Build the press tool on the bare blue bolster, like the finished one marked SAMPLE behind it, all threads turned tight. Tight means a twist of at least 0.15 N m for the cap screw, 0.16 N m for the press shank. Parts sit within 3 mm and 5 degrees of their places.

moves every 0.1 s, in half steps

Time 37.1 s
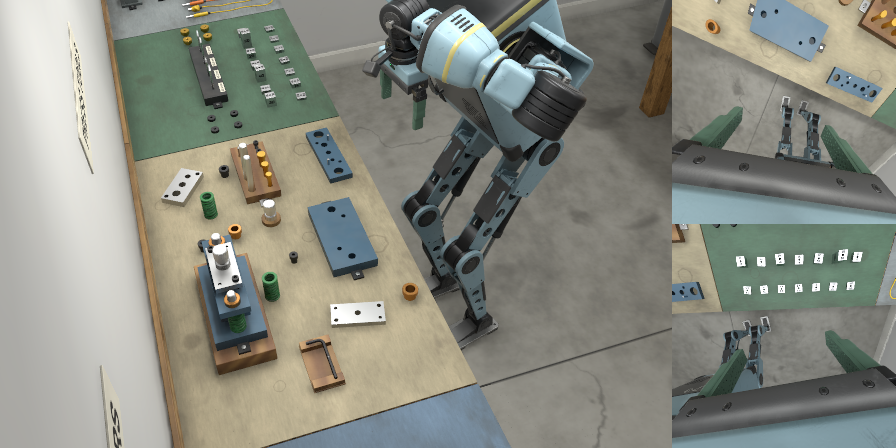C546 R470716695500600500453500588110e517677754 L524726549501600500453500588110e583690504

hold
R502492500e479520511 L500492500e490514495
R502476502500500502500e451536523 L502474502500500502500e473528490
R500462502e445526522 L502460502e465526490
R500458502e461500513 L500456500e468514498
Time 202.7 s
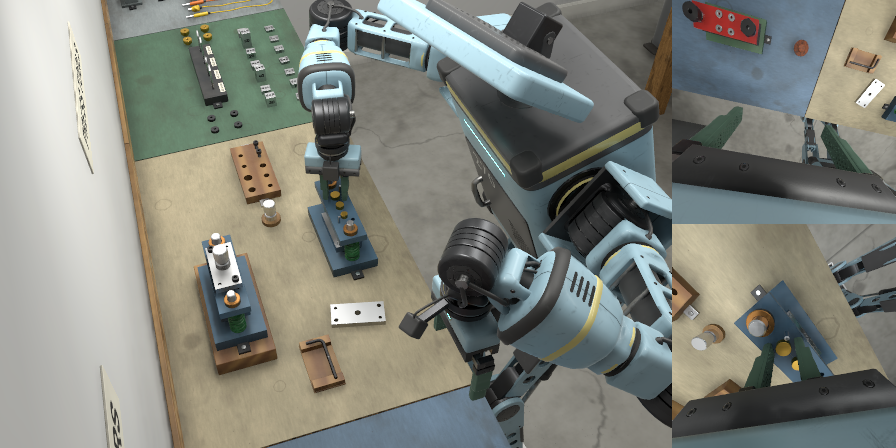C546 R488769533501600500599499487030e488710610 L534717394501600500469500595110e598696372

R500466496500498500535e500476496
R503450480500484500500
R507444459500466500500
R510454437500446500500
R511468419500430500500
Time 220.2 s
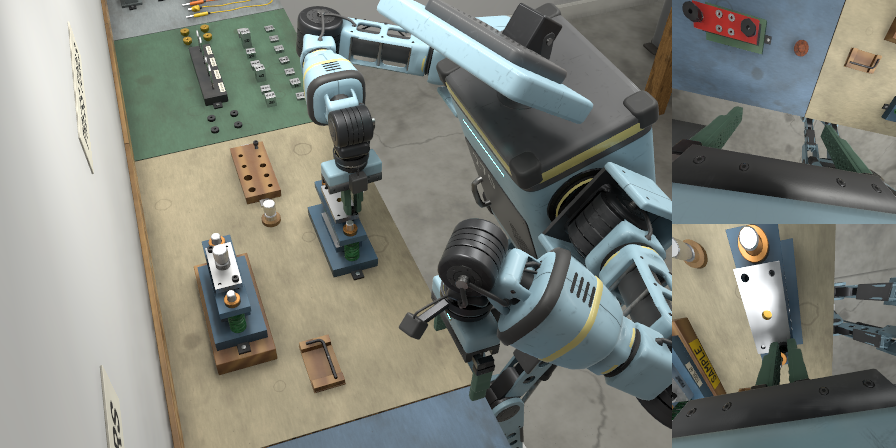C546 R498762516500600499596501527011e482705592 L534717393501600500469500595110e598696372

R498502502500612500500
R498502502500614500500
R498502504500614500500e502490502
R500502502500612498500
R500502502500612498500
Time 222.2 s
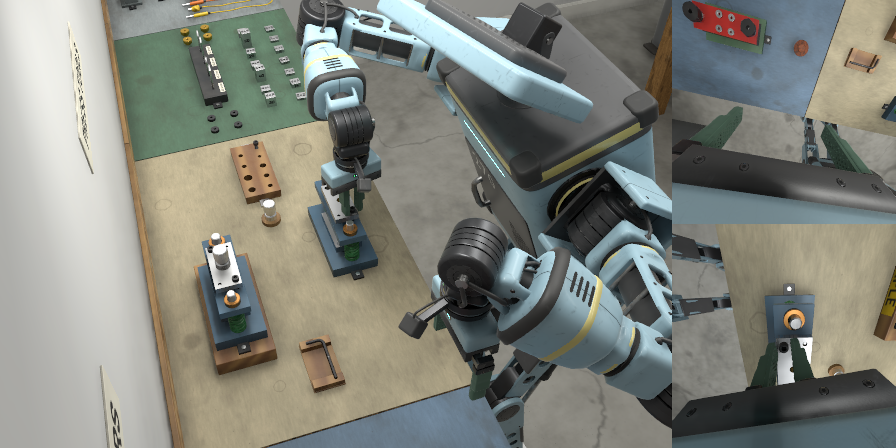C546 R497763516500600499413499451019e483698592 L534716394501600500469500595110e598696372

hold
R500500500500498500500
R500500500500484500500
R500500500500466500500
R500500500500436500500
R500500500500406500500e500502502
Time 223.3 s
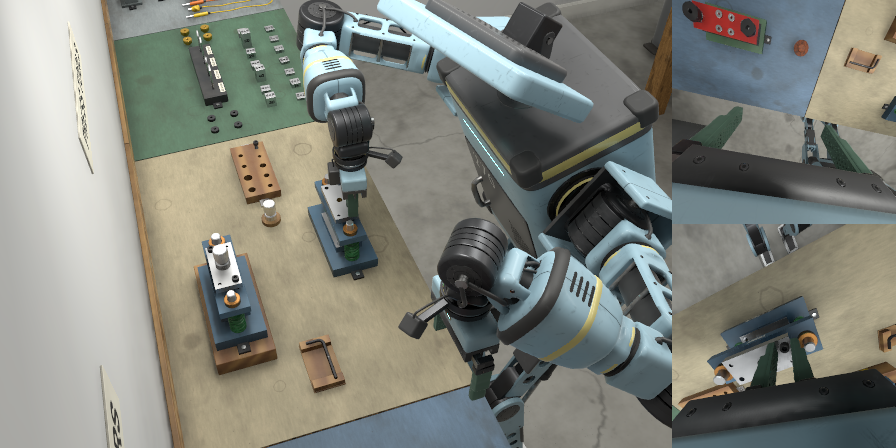C546 R497762516500600499522499402019e482701592 L534717394501600500469500595110e598696372

R500500500502392500500
R500502500500390500500
R500500500500392500500e500502500
R500500500500392500500
R500500500500392500500
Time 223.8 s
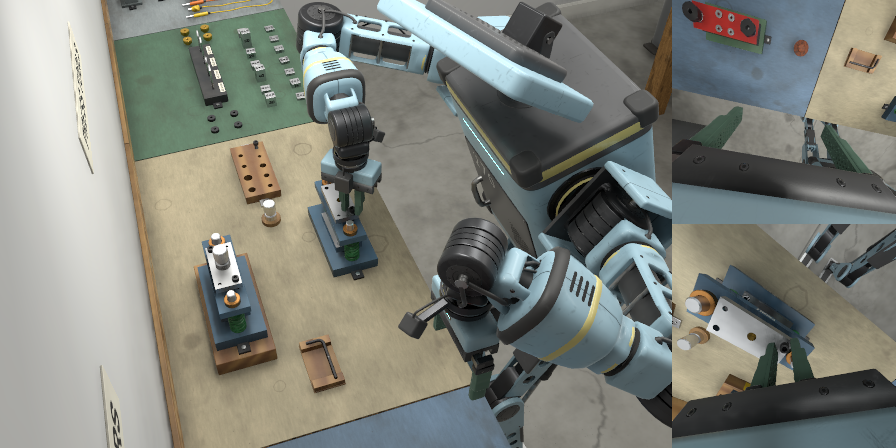C546 R497762516500600499594500467019e482703592 L534716394501600500469500595110e598696372

R500500500500392500500
R500500500500392502500e500504498
R500500500500392502500
R500500500502390500500
R500500500502390500500
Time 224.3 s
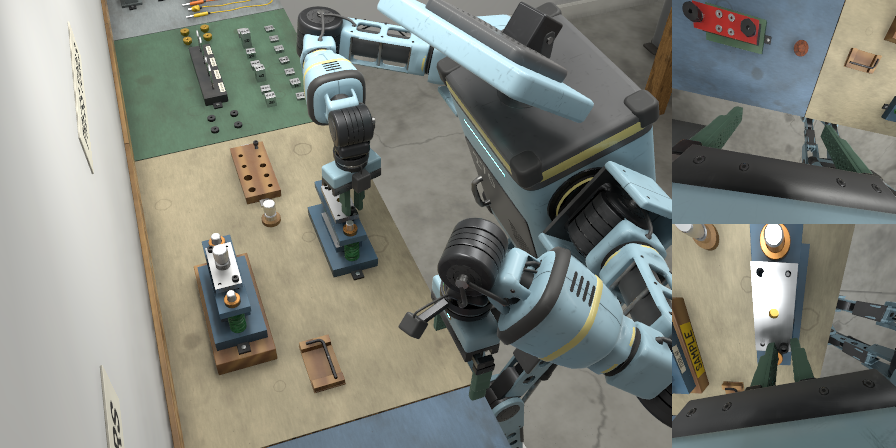C546 R497762516500600499578501563019e482705592 L534716394501600500469500595110e598696372

R500500500500392500500e500504500
R500500500500392500500
R500500500500392500500
R500500500500390500500e500504500
R500500500502392500500
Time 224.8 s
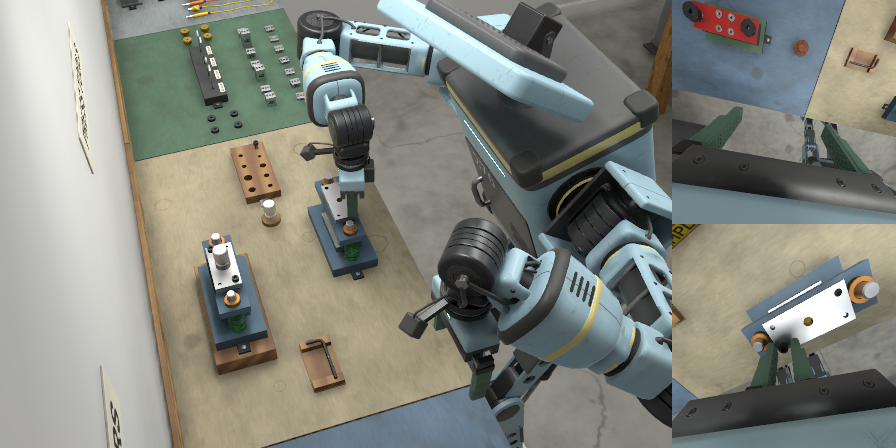C546 R497762516500600499487501599019e482707592 L534717394501600500469500595110e598696372

R500500500502392502500
R500500500500392500500
R500500500500392500500e500502502
R500500500500392500500
R500500500500390502500
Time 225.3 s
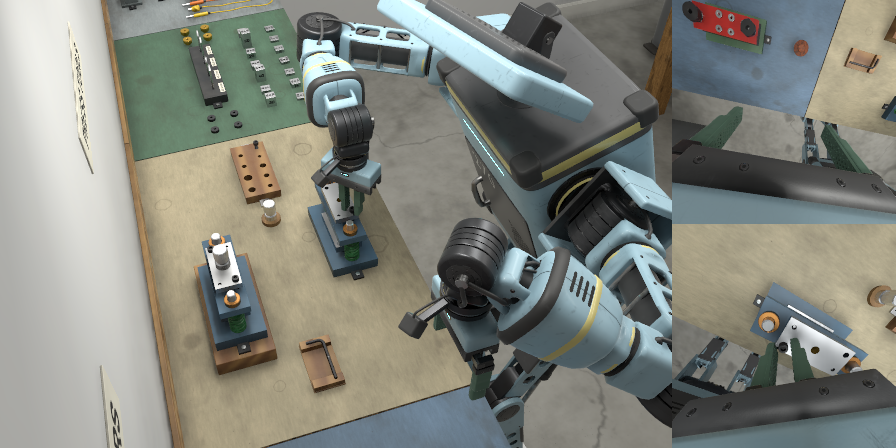C546 R497762516500600499409500541019e482708592 L534716394501600500469500595110e598696372

R500502500500398502500
R500500500502436500500
hold
hold
hold
hold
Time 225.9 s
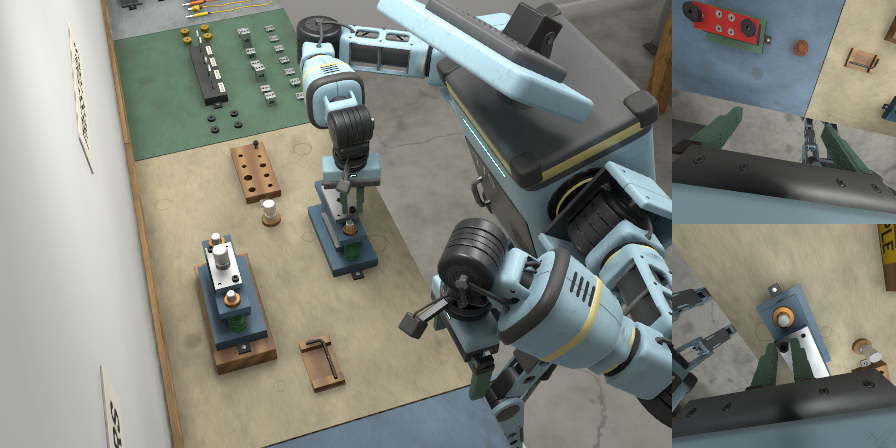C546 R497762516500600500400500494019e481710592 L534717394501600500469500595110e598696372

R500500500500500500481
hold
hold
hold
R500500498500508500500e500492500
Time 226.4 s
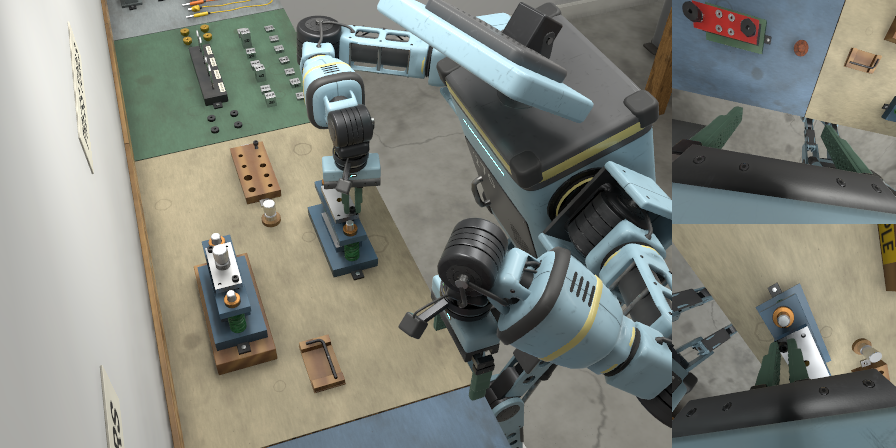C546 R497762516500600500400500494012e481710592 L534716394501600500469500595110e598696372

R500500498500546500500e500490500
R500500498498588500500
R500500498498606500500
R500500498500610500500e500492500
R500500498500612500500
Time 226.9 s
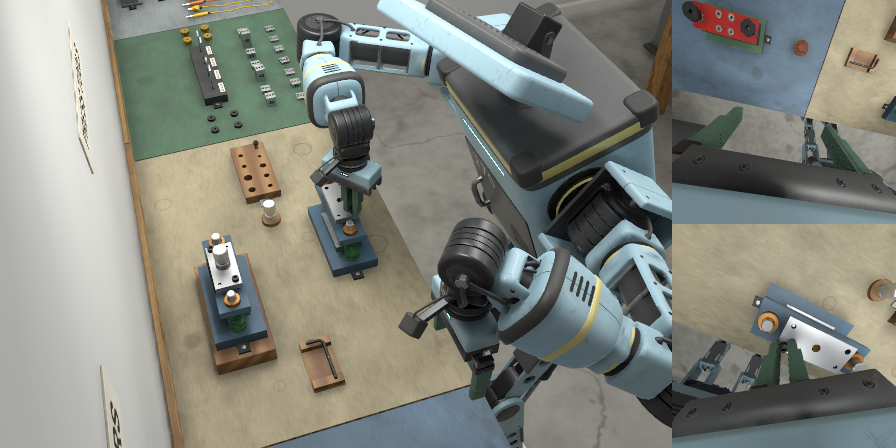C546 R498762516500600500423500564012e481708592 L534716394501600500469500595110e598696372

R498500498498612500500
R498500500498610500500
R498500500498610500500e502490500
R498500500498612500500
R498500500498612500500
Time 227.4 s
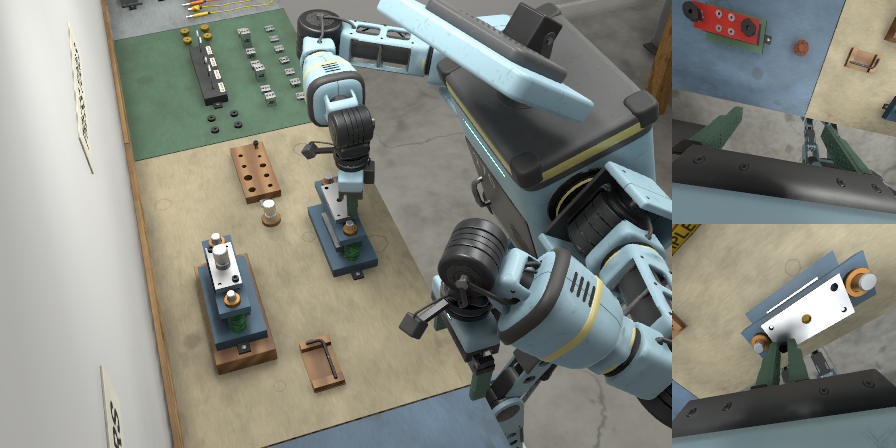C546 R498762516500600500516500599012e482706592 L534717394501600500469500595110e598696372

R498500500500612500500
R498500500500610500500e502486498
R498500500500610500500
R498500500500612500500
R498500500500612500500
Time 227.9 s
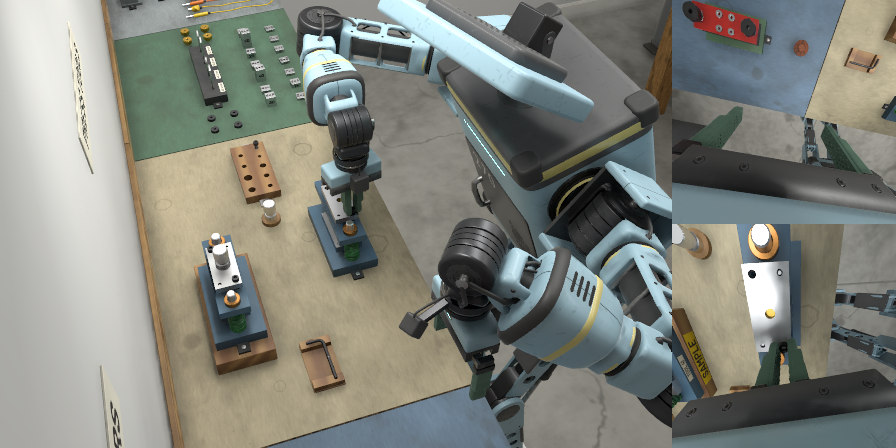C546 R498763516500600500593500536012e482704592 L534716394501600500469500595110e598696372

R500500502498610500500
R500500502498610500500e502490504
R500500502500612500500
R500500502500612500500
R500500500500612500500e502486496
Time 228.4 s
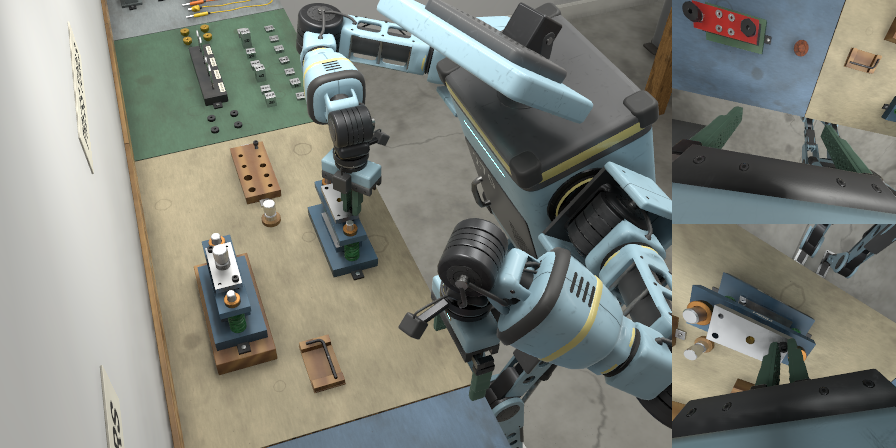C546 R497763516500600499578500438012e482703592 L534717393501600500469500595110e598696372

R500498500500612498500
R500498500500610498500
R500498500500610500500
R500498500500612500500e502486500
R500498500500612500500
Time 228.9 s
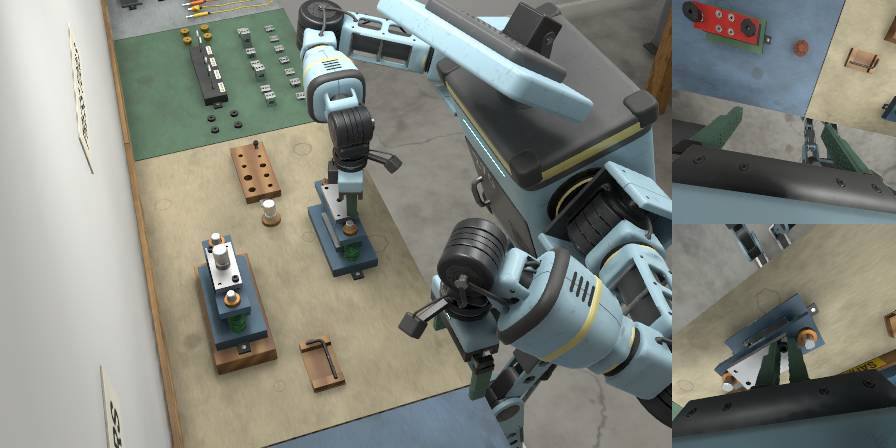C546 R497763516500600500486500401012e482700592 L534717394501600500469500595110e598696372

R500498500498612500500
R500498500498610500500
R500498500500602500500e502486498
R500498498500566500500
hold
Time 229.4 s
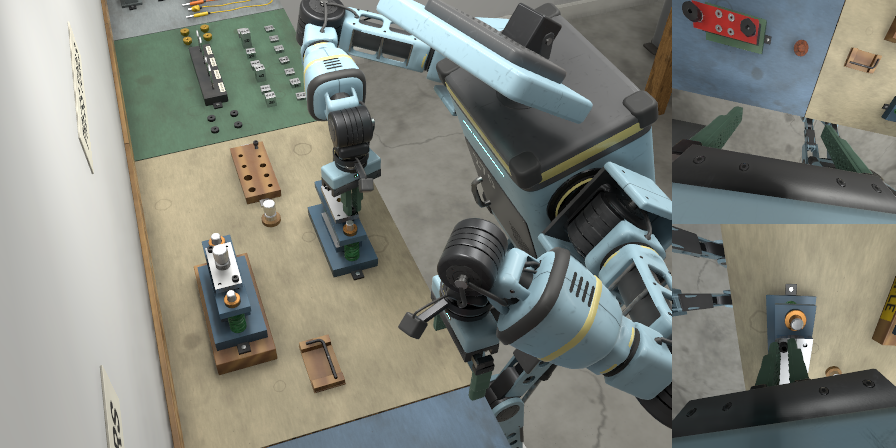C546 R497763516500600500414500449012e483698592 L534717394501600500469500595110e598696372

hold
R500498498500500500500
hold
R500498498500500500510
R500498498498500500508
hold
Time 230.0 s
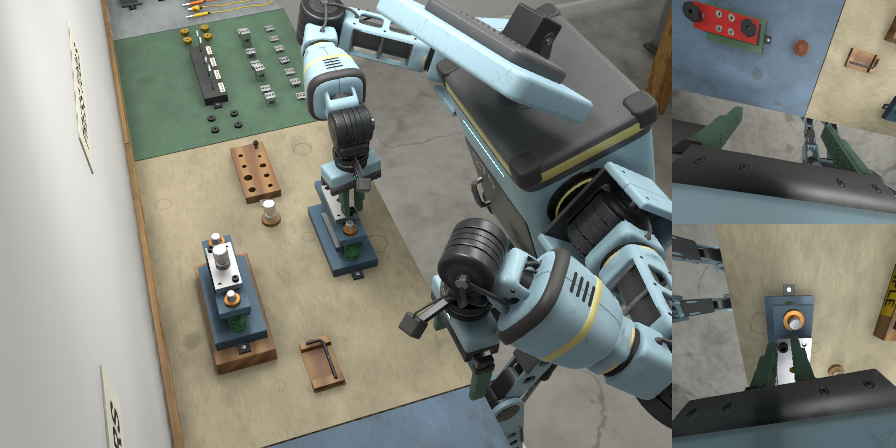C546 R497762516500600499413499451020e483697592 L534716394501600500469500595110e598696372

hold
R500502502502496500500
R500502502502484500500
R500502500500466500500
R500502500500434500500
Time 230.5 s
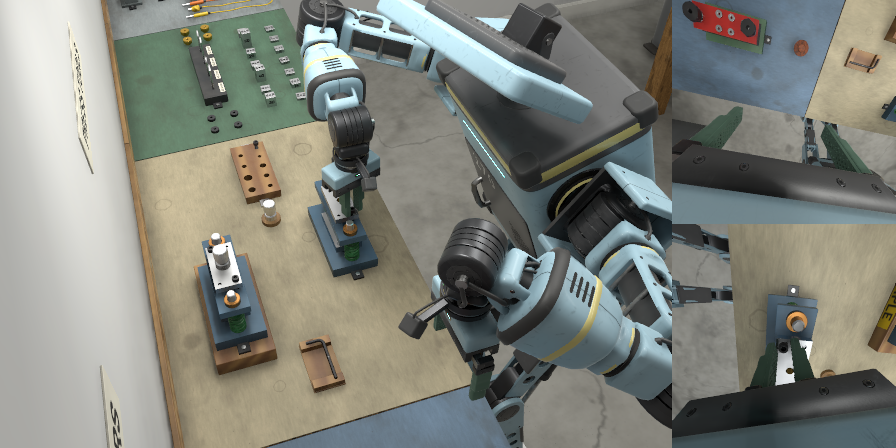C546 R497763516500600499424499435020e483698592 L534717394501600500469500595110e598696372

R500502500500406500500
R500500500500394500500e500504500
R500500500500392500500
R500500500500392500500
R500502500502392500500
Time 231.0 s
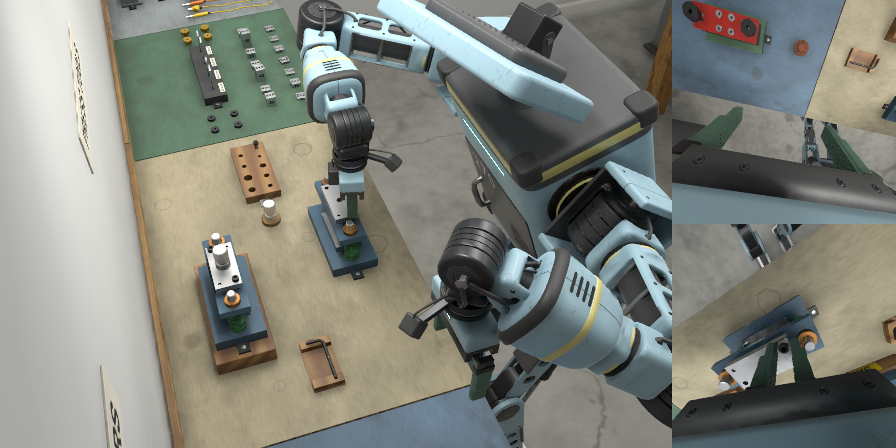C546 R497763516500600499512499401020e482701592 L534717394501600500469500595110e598696372

R500500500500390502500e500504496
R500500500500392500500
R500500500500392500500
R500500500500392500500
R500500500500390500500e500502498
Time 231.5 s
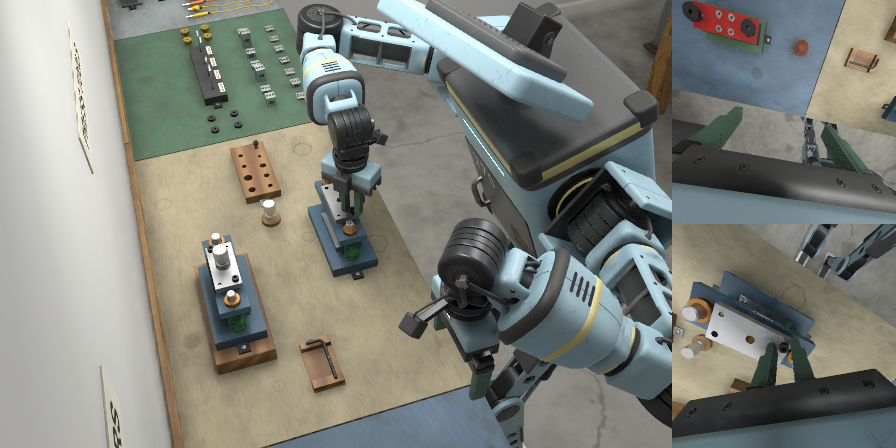C546 R497763516500600499591500458020e482703592 L534717394501600500469500595110e598696372

R500500500500392500500
R500500500500392500500
R500498502500392500500
R500500500500392500500
R500500500500392502500e500502498
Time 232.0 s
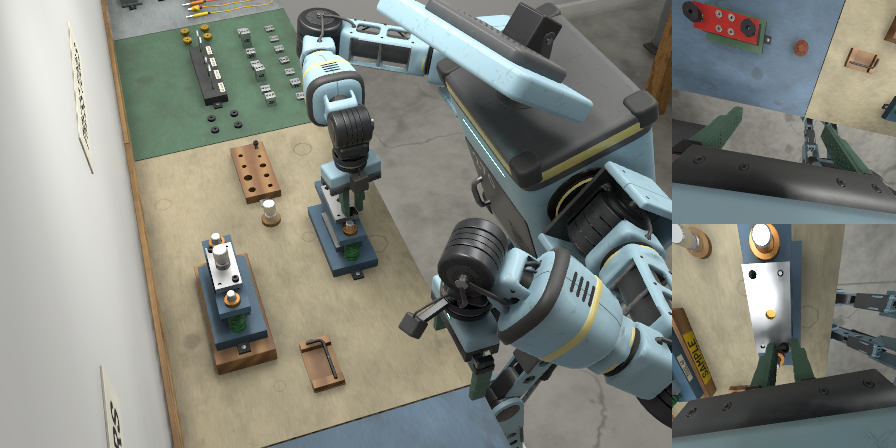C546 R497763516500600499583500555020e482706592 L534716394501600500469500595110e598696372

R500500500500392502500
R500500500502392500500
R500500500502392500500e498506500
R500500500500390500500
R500500500500392500500
